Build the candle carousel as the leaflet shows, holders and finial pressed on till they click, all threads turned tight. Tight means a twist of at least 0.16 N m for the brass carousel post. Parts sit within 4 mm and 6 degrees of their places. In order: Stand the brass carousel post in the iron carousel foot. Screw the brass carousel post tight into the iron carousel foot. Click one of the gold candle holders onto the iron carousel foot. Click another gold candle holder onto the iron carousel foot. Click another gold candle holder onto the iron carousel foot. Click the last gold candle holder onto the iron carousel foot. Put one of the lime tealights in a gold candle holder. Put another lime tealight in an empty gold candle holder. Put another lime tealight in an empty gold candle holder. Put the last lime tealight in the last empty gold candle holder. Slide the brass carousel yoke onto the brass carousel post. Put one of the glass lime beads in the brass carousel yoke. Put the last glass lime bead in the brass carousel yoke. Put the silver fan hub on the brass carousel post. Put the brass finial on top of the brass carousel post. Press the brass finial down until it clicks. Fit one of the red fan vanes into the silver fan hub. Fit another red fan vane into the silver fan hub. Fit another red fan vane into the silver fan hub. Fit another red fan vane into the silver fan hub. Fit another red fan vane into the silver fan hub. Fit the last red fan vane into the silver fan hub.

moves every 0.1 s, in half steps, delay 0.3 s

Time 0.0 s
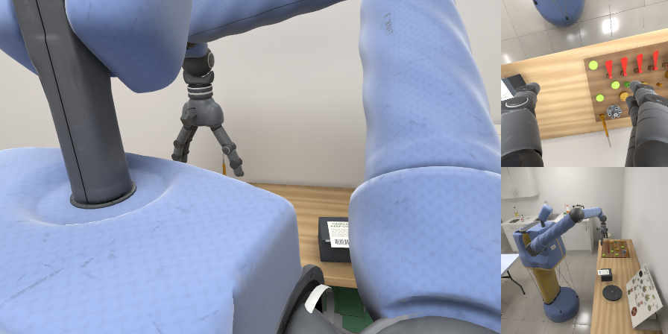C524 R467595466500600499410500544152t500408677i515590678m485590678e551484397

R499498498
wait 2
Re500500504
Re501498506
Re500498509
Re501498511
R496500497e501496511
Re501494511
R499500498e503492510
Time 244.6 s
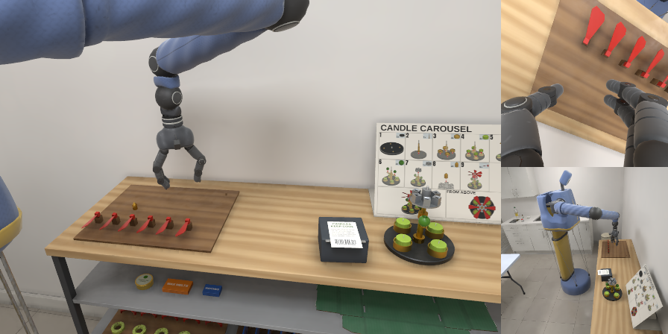C524 R432624508501600500402501478075t500451677i515548678m485548679e507497444

R385512532e416526555
R385514532e411528554
R403528527e420530545
R436550517
R465554508
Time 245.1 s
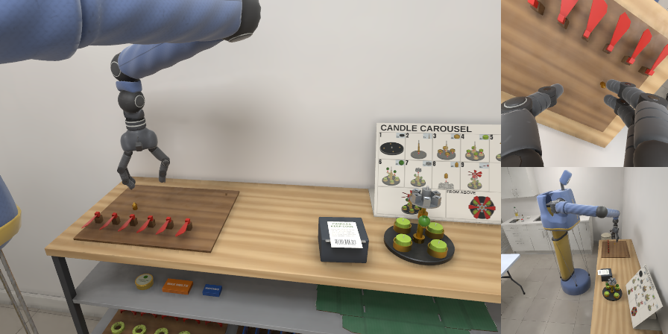C524 R401629517500600499403500477075t500451677i515548678m485548679e483503461

R488544500
R499526498
hold
hold
hold
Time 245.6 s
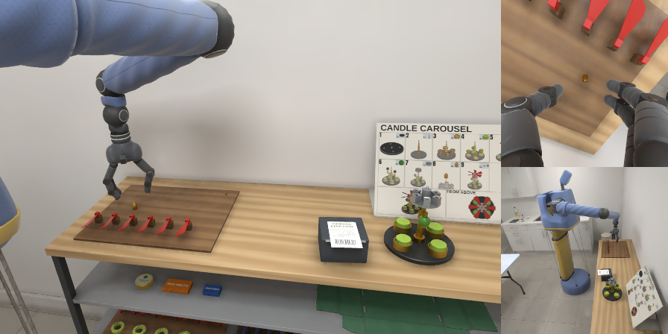C524 R392641520500600500403500477075t500451677i515548678m485548679e474512465

hold
hold
hold
R500500500
hold
hold
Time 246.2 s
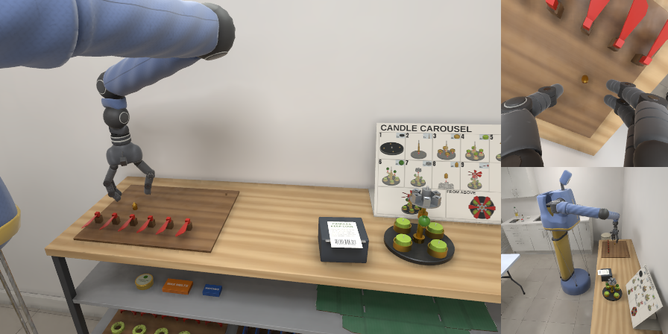C524 R392641519500600500403500477075t500451677i515548678m485548679e475512465

hold
Rt500508500i500495501m500494500
Rt500507501
Rt500506501m500494500
Rt500506500i500494500m500494500
Rt500507500i500494500m500494500
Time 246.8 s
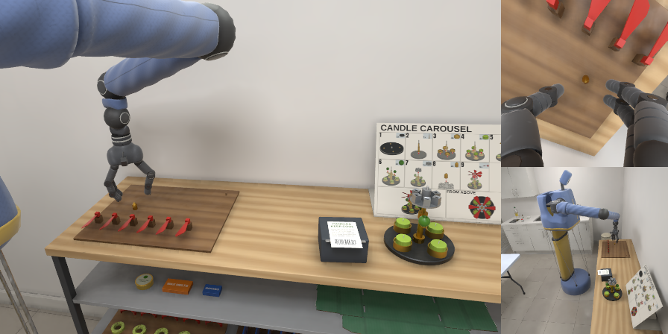C524 R392641520500600500403500477066t500456677i515544679m485544679e475512465

Rt500507500i500494500m500494500
Rt500506500i500495500m500495500
Rt500506500i500495500m500495500
Rt500507500i500495500m500495500
Rt500507500i500495500m500495500
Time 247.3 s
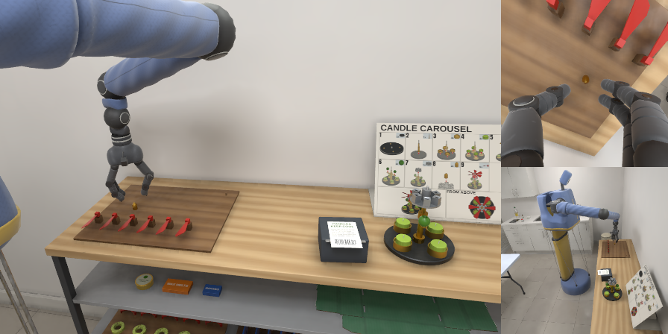C524 R392641520500600500403500477049t500465678i515537679m485536679e475512465

Rt500507499i500495499m500494499
Rt500507499i500494499
R497500499i500495499
R497510499i500495500
R497522499i500497500m500499500
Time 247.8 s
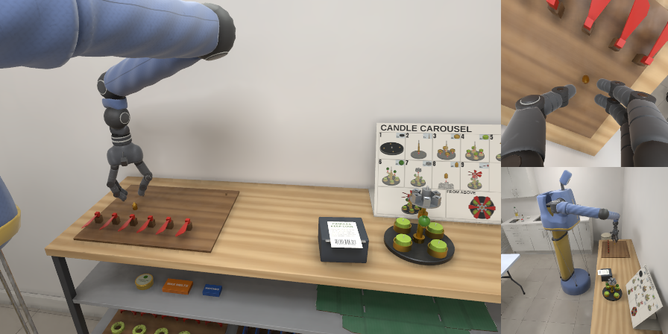C524 R392641520500600500403500477031t500476677i515529678m485528678e475512465

R497534499
R497540499
R496536497
R497524499
R497512499
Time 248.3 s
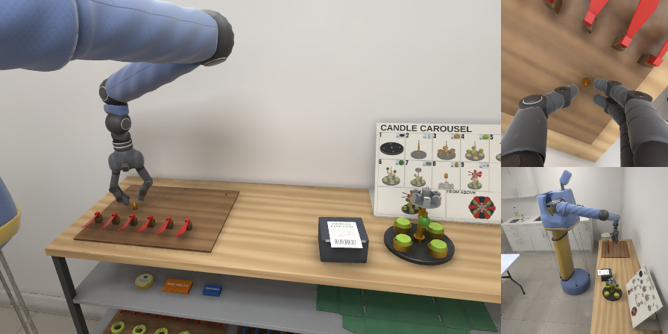C524 R392649520500600500403500477025t500478677i515525678m485527678e473517464

hold
hold
Rt500503501i500493498
hold
Rt500504501
hold
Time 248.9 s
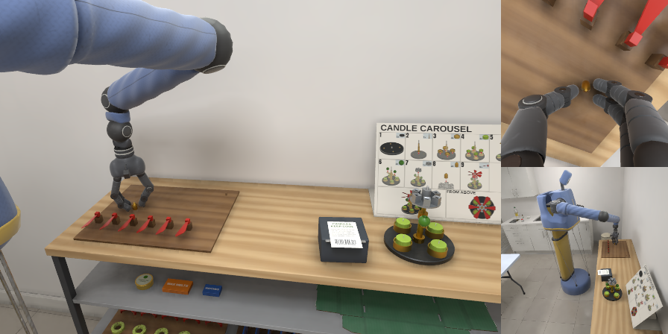C524 R392652520500600500403500477025t500478676i515524678m485527678e473519464

Rt500504501
Rt500505500
Rt500506499
hold
Rt500504499
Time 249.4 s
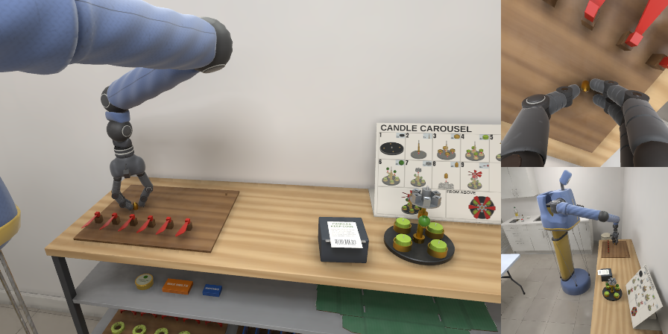C524 R392651520501600500403501477019t500481678i515518676m485527678e472519464

hold
Ri500497499
hold
R495500496i500496499
R495488496i500496499
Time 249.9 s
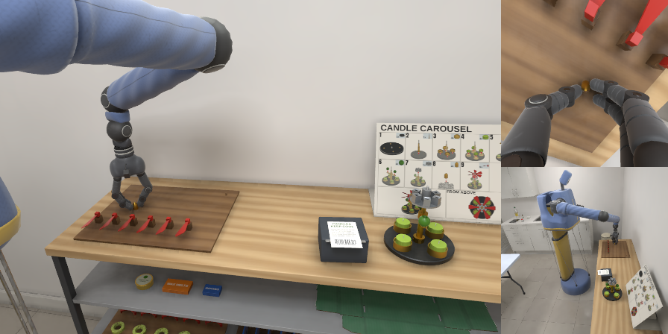C524 R392652520501600500403501477015t500485678i515518676m485527678e472519464

R498470497e505478502
R513444495
R533426489
R566438479
R595460473
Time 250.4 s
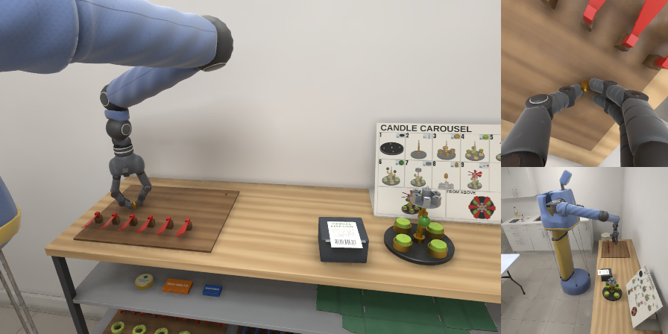C524 R392648519500600500403500477014t500485678i515517676m485527678e475514464

R612472467e591474445
R614474466e587470443
R610474467e582472441
R605476467e576476439
R606472469e573478437
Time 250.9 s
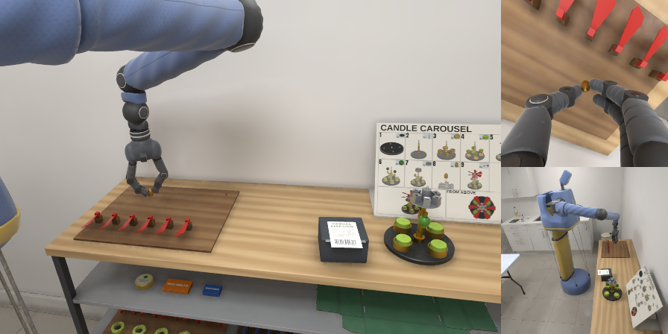C524 R416635513500600501403500477014t500485678i515517676m485527678e498504451

R611474468e571476433
R610476467
R612474467
R611474466
R610474467
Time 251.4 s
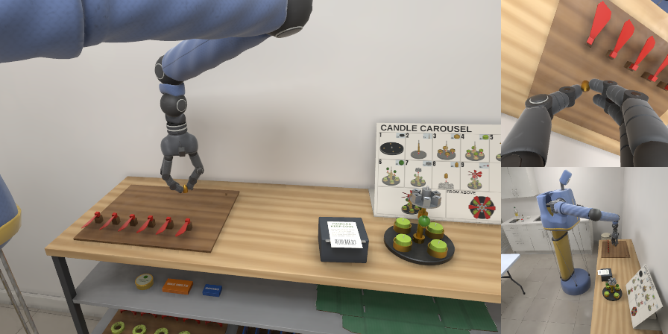C524 R446628504500600500403500477014t500485678i515517676m485527678e519497432

R608472468
R608474468e544472430
R608474468e538470433
R606472469e536482432
R608474468e532486434
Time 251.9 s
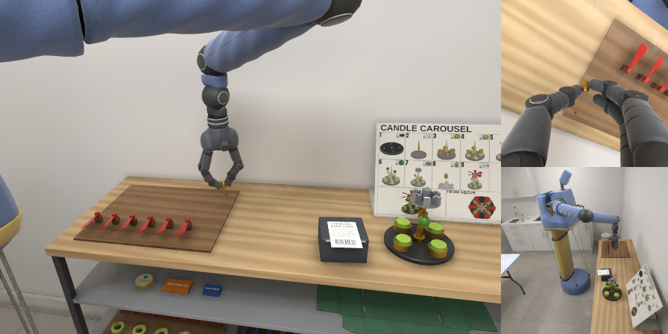C524 R478622495499600500403500477014t500485678i515517676m485527678e534491411

R611474466e532486430
R610472467e528486434
R610472467e523488439
R608472468499500498500e518488449
R608476468e515492453
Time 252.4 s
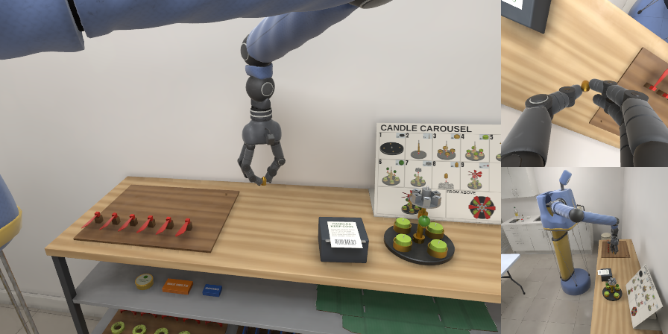C524 R509616487499600500403500477014t500485678i515517676m485527678e544485391

R609472469e513490454
R610472467
R610472464
R610472467
R610472467e505492476
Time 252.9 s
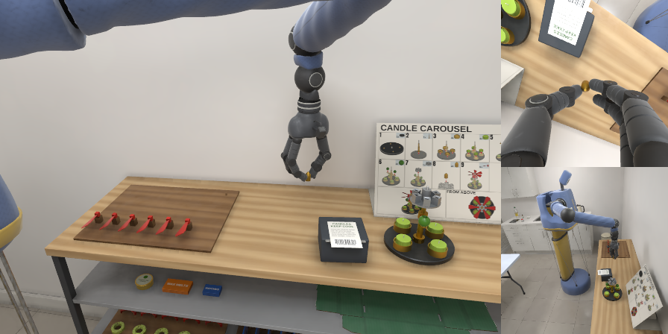C524 R540609478499600500403499477014t500485678i515517676m485527678e549482376

R608472468e503490485
R608472468e502494487
R608474468e501502497
R610472467e498498505
R610474467e497502515
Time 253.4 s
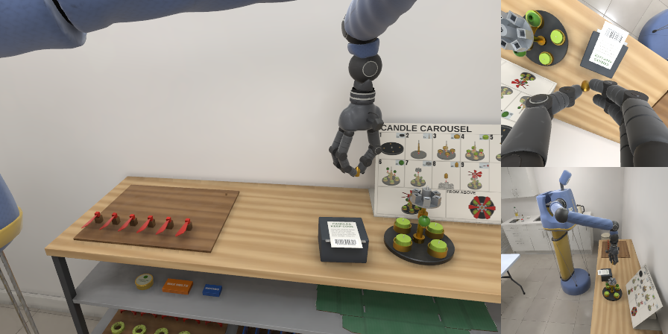C524 R571602470499600500403499477014t500485678i515517676m485527678e550479368

R604480470e496504521
R594490471
R560514480
R525538491
R505540497
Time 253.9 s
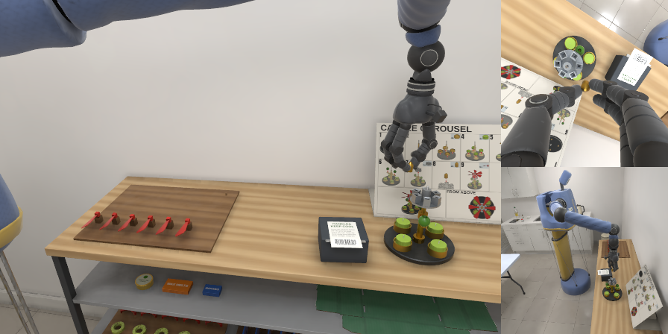C524 R602597461499600500403499477014t500485678i515517676m485527678e550479370

R497526499
R495512498
hold
hold
hold
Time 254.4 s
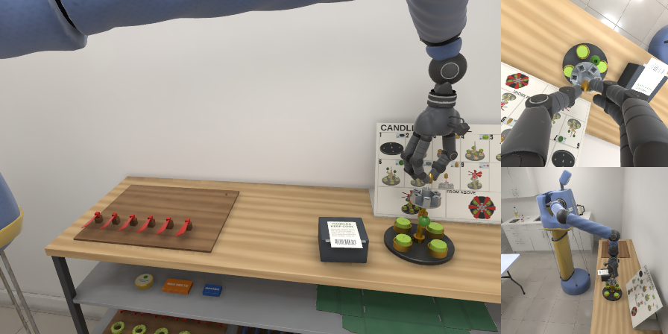C524 R608606459500600500403500477014t500485678i515517676m485527678e550484372

hold
R496496500
R493494499
R495494498
hold
hold
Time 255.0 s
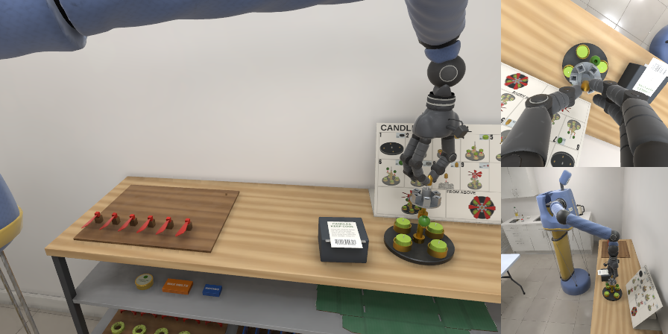C524 R608606459500600500403500477014t500485678i515517676m485527678e550483372

hold
R495500498502500495500
R495504498501500490500
R494506497502500492500
R495506498502500495500
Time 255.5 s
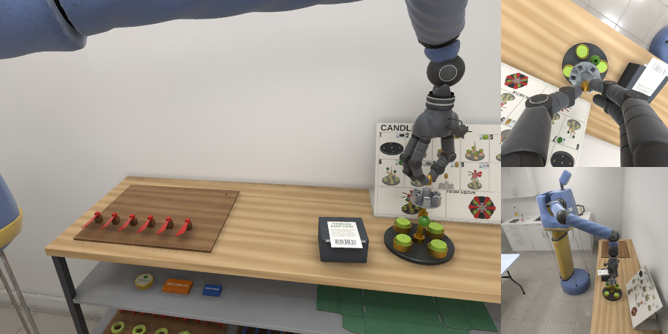C524 R608606459502600500403502477014t500485678i515517676m485527678e550483370

R496508497
R497508499
R496504500
hold
hold
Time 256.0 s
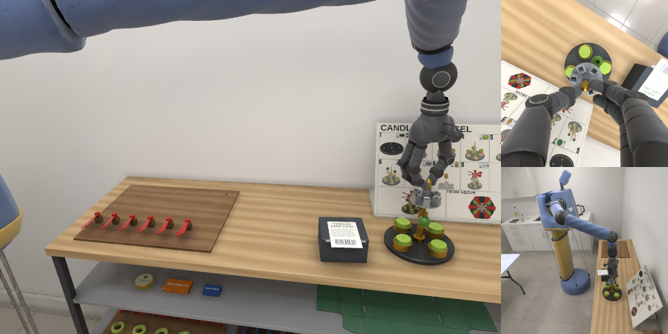C524 R608609459506600501403506477014t500485678i515517676m485527678e551484368

R496498497
Ri500498499
Rt500501500i500499500
Rt500499500i500501500m500501500
Rt500498500i500502500m500503500
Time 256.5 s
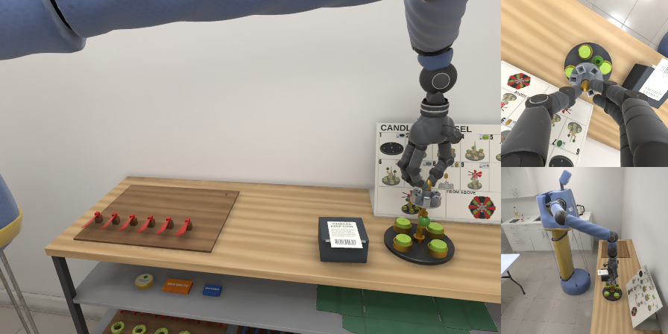C524 R608609459506600501403506477014t500485678i515516676m485527678e551485368

Rt500496500i500504500m500504500
Ri500504500
Rt500496500i500502501m500499500
Rt500494499m500496500
R497492499i500501502m500494500
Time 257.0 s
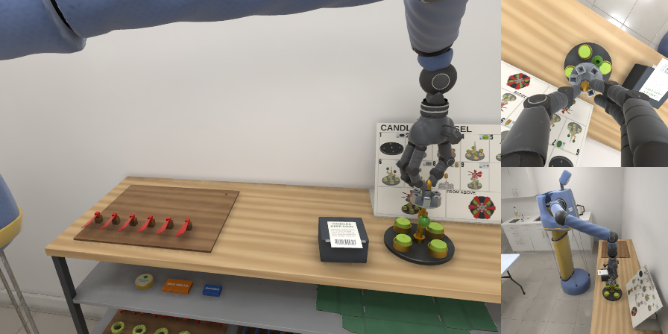C524 R608610459506600501403506477021t500481678i515520676m485530678e551485368

R497482499499500503500t500497499m500494500
R495470498498500505500i500501501
R490460494499500507500
R483460489499500507500i500501500
R472476483498500505500
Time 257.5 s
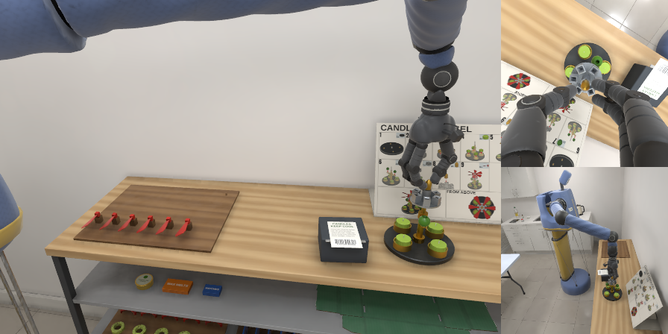C524 R608607459504600501403504477025t500475677i515522678m485523678e551484369

R466496480e501496490
R476506486e501502497
R490510494
R497514499
R497518499t500501500
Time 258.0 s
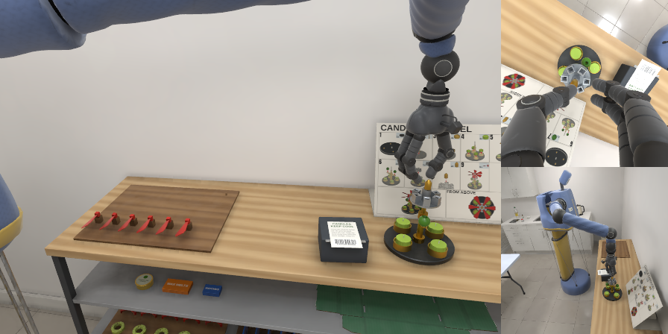C524 R602603456500600500403501477025t500475677i515522678m485523678e551481364

R496524497t500500501
R496526497
R494526497
R494526497t500498502
hold
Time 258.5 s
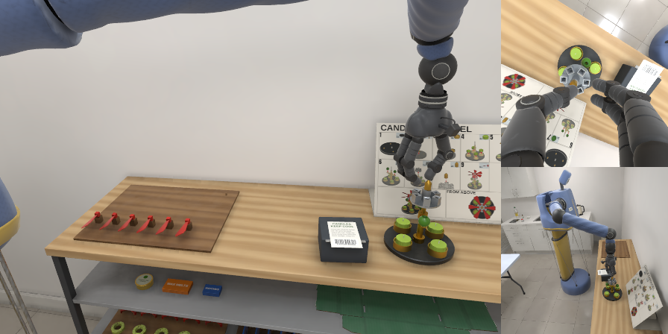C524 R603604456502600501403502477023t500477675i515522678m485523678e551481364

Rt500497503
R493522495
R493512495
R493500495t500496503
R494488497t500496503
R490474499498498505500
R469456501499490503500
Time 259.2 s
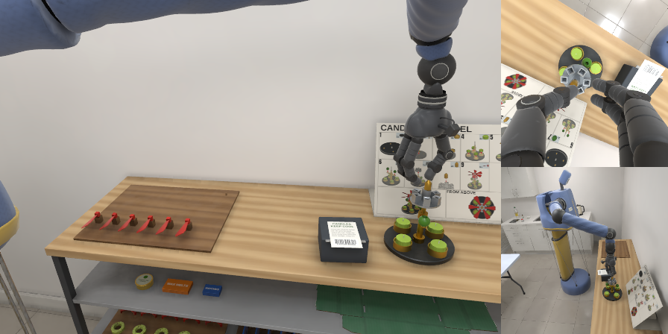C524 R602604456502600501403503477023t500477676i515522678m485523678e551481364

R439450506500480500500t500502498
R410474511500468500500e499482494
R391504517498458501500
R385520520498456501500
R385524523499456503500
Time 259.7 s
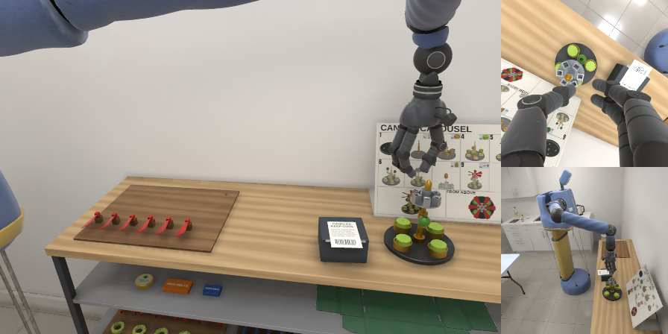C524 R594596457501600501406501467025t500475678i515522678m485523678e552476359

R384524521499456503500e498502517
R384520518501456502500e496500523
R383518519501456502500e496500525
R383520517499456503500
R381520520498456501500
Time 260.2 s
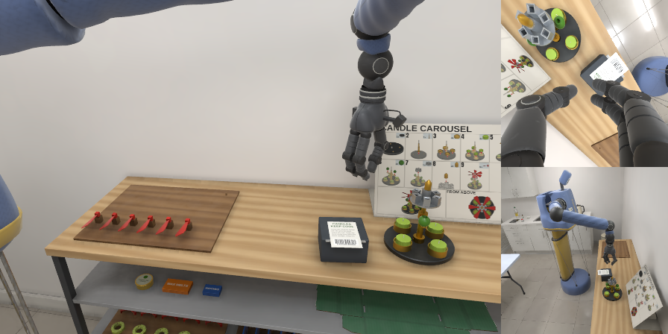C524 R563602462501600500428500431024t500476677i515522678m485523678e551475362

R383522519500456500500
R383520519501456502500e489502547
R383520519501456502500
R384520521501456502500
R384522518498456501500
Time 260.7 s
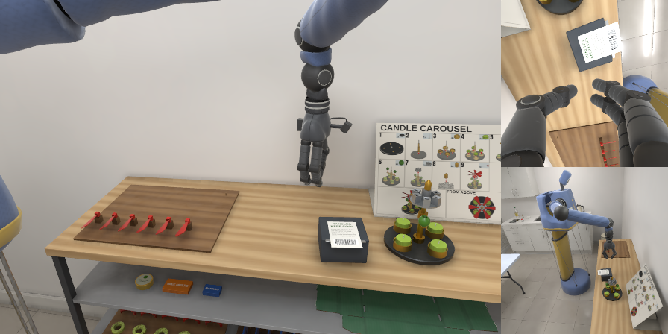C524 R531608467501600500462500407024t500476677i515522678m485523678e549475372

R384520518498456501500e479506569
R384518521501456502500e474502572
R383520519501456502500
R382522518500456500500
R383520519500456500500
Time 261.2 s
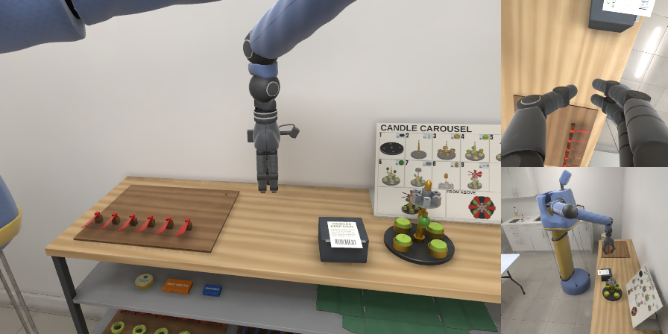C524 R500614473501600500504500400024t500476677i515522678m485523678e543476391

R381520520501456502500e460510580
R384520518501456502500e453510581
R385520520500456500500e448514584
R385522520500458500500e442520585
R389526518500460500500e442522580
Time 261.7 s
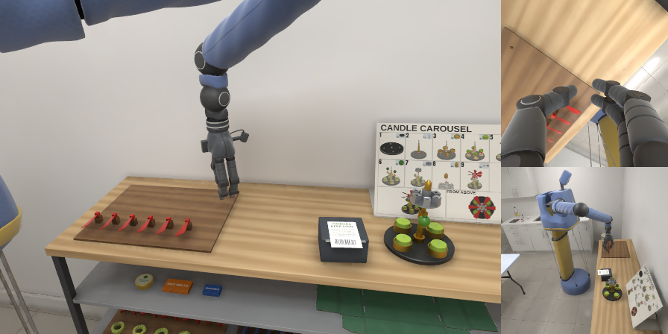C524 R468621478500600500545500411024t500476677i515522678m485523678e531478415

R419544511501470502500e455534559
R453556506501482502500e472546536
R480552502501492502500
R495536498
R499514498
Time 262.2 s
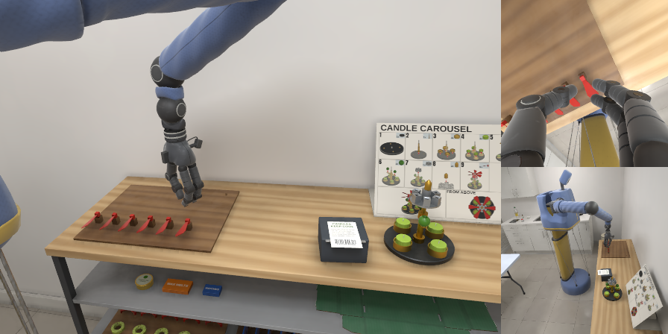C524 R442630483500600500573499431024t500476677i515522678m485522678e517485434

hold
hold
R497498499
hold
hold
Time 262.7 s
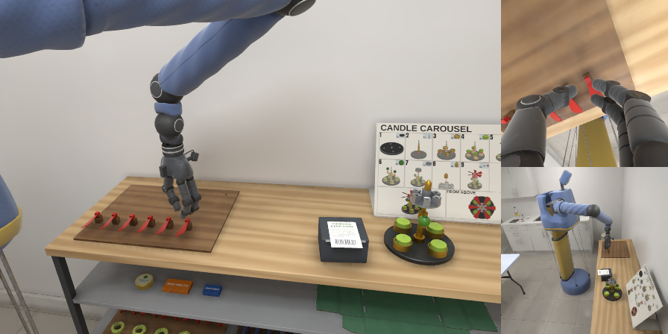C524 R441637483500600500574500433024t500476677i515522678m485522678e516489435

R499498498
R499500498
hold
hold
hold
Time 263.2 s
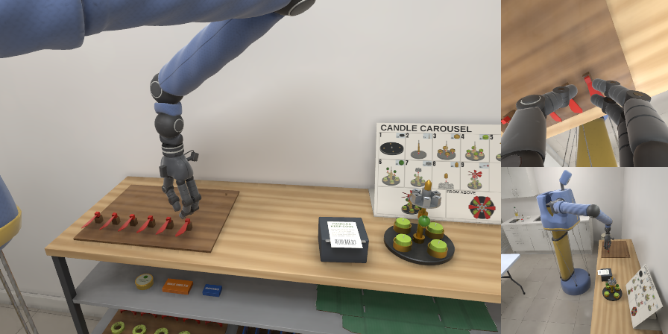C524 R441637483500600500574500433024t500476677i515522678m485522678e516490435

Rt500503501i500504500m500504500
Rm500506501
Rt500503501m500506501
Rt500504500m500507501
Rt500504500m500506501
Rt500505500m500506501
Rt500505499m500506500
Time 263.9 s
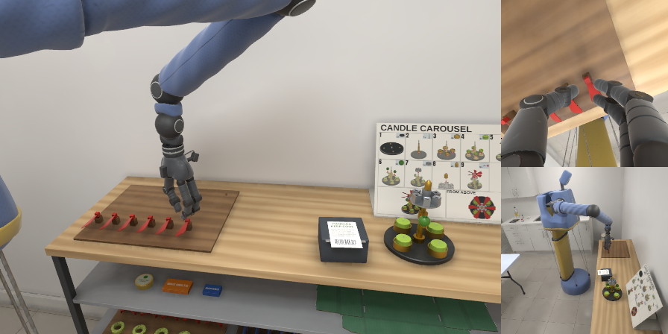C524 R441638483500600500574500433026t500479678i515526678m485528679e516490435

Rt500506499m500505500
Rm500505500
Rm500505500
Rm500505500
Rm500505500
